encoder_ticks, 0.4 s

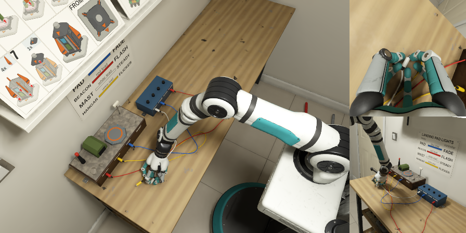R joints -11 68 89 -110 -36 149, 600 242 23, 3 56 -83, 93 -31 -17, 29, tips 0 -23 146, 20 -6 146, 13 18 145, -13 18 146, -22 -7 145. Torso joints 872. Base. Camera 265 502 1190, 31 -44 -84, -85 -52 -4
1927,2817,3059,793,1642,3749,29,0,-23,146,20,-6,146,13,18,145,-13,18,146,-22,-7,145,872,0,0,2048

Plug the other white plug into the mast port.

1927,2817,3060,794,1643,3748,33,0,-24,147,23,-7,147,14,20,147,-14,20,147,-23,-8,147,872,0,0,2048
